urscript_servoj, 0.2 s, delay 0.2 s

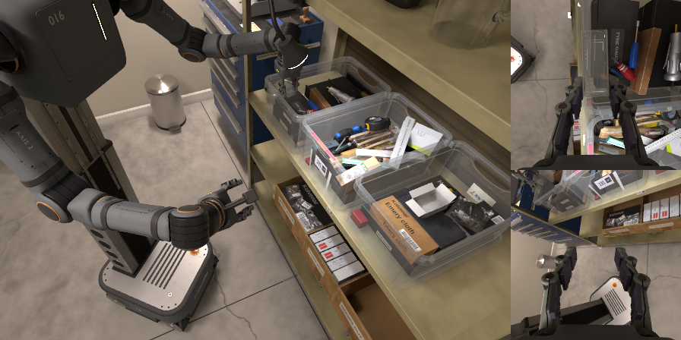R joints 14 5 92 60 -95 155, 507 -58 282, 7 81 -58, 63 -49 -61, 56. L joints 13 33 96 15 -109 -44, 471 450 257, -1 32 -95, 66 71 23, 33. Torso joints 909. Camera 713 -482 907, -25 62 -75, 93 36 -1
servoj([0.2483, 0.0861, 1.6127, 1.0412, -1.6656, 2.6993]) # right
rq_move(121) # right
servoj([0.2345, 0.5803, 1.6752, 0.2572, -1.9030, -0.7742]) # left
rq_move(176) # left
set_torso([0.909])

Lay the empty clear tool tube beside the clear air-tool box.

servoj([0.2463, 0.0866, 1.6159, 1.0418, -1.6663, 2.7001]) # right
servoj([0.4543, 0.5526, 1.2165, 0.0275, -1.8293, -1.2566]) # left
rq_move(255) # left
